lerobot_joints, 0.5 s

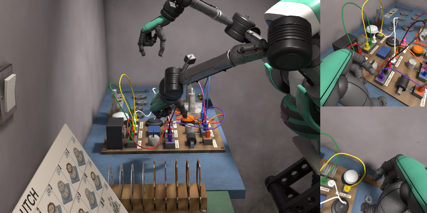R joints 136 57 -94 97 84 -88 49, 559 -266 291, 0 1 -100, 98 -19 0, 30, tips 15 16 124, 15 78 126, 7 44 74, -10 40 66, -22 39 60. L joints 151 35 -147 104 7 37 151, 481 28 157, -42 -49 -77, -76 65 0, 29, tips 15 -16 124, 15 -77 125, 6 -44 74, -10 -41 66, -21 -39 59. Torso joints 190. Base. Camera 514 1380 591, 1 -96 -29, -100 -1 -2
{"right_j1.pos": 136.1, "right_j2.pos": 56.8, "right_j3.pos": -94.4, "right_j4.pos": 96.6, "right_j5.pos": 83.7, "right_j6.pos": -88.4, "right_j7.pos": 49.1, "right_grip.pos": 31, "right_thumb_x.pos": 14.8, "right_thumb_y.pos": 16.1, "right_thumb_z.pos": 124.4, "right_index_x.pos": 15.0, "right_index_y.pos": 77.8, "right_index_z.pos": 125.5, "right_middle_x.pos": 6.5, "right_middle_y.pos": 43.6, "right_middle_z.pos": 73.9, "right_ring_x.pos": -10.0, "right_ring_y.pos": 40.1, "right_ring_z.pos": 66.2, "right_little_x.pos": -21.6, "right_little_y.pos": 39.3, "right_little_z.pos": 60.0, "left_j1.pos": 151.5, "left_j2.pos": 35.1, "left_j3.pos": -146.5, "left_j4.pos": 104.2, "left_j5.pos": 7.3, "left_j6.pos": 36.7, "left_j7.pos": 151.3, "left_grip.pos": 31, "left_thumb_x.pos": 15.1, "left_thumb_y.pos": -16.0, "left_thumb_z.pos": 124.3, "left_index_x.pos": 15.5, "left_index_y.pos": -77.2, "left_index_z.pos": 125.4, "left_middle_x.pos": 6.3, "left_middle_y.pos": -43.6, "left_middle_z.pos": 74.1, "left_ring_x.pos": -10.3, "left_ring_y.pos": -40.5, "left_ring_z.pos": 65.7, "left_little_x.pos": -21.1, "left_little_y.pos": -38.9, "left_little_z.pos": 59.4, "t1.pos": 190.4, "forward.pos": 0.0, "left.pos": 0.0, "turn_left.pos": 0.0}

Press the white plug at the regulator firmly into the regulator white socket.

{"right_j1.pos": 137.8, "right_j2.pos": 67.8, "right_j3.pos": -90.7, "right_j4.pos": 101.2, "right_j5.pos": 91.9, "right_j6.pos": -87.8, "right_j7.pos": 30.5, "right_grip.pos": 31, "right_thumb_x.pos": 14.9, "right_thumb_y.pos": 15.8, "right_thumb_z.pos": 124.4, "right_index_x.pos": 15.0, "right_index_y.pos": 78.0, "right_index_z.pos": 125.5, "right_middle_x.pos": 6.5, "right_middle_y.pos": 43.6, "right_middle_z.pos": 74.0, "right_ring_x.pos": -10.0, "right_ring_y.pos": 40.0, "right_ring_z.pos": 66.3, "right_little_x.pos": -21.5, "right_little_y.pos": 39.4, "right_little_z.pos": 60.1, "left_j1.pos": 154.3, "left_j2.pos": 40.0, "left_j3.pos": -145.0, "left_j4.pos": 103.4, "left_j5.pos": 1.1, "left_j6.pos": 44.1, "left_j7.pos": 155.2, "left_grip.pos": 31, "left_thumb_x.pos": 15.2, "left_thumb_y.pos": -15.6, "left_thumb_z.pos": 124.3, "left_index_x.pos": 15.5, "left_index_y.pos": -77.3, "left_index_z.pos": 125.4, "left_middle_x.pos": 6.1, "left_middle_y.pos": -43.6, "left_middle_z.pos": 73.7, "left_ring_x.pos": -10.4, "left_ring_y.pos": -40.6, "left_ring_z.pos": 65.6, "left_little_x.pos": -20.7, "left_little_y.pos": -38.8, "left_little_z.pos": 59.5, "t1.pos": 190.7, "forward.pos": 0.0, "left.pos": 0.0, "turn_left.pos": 0.0}
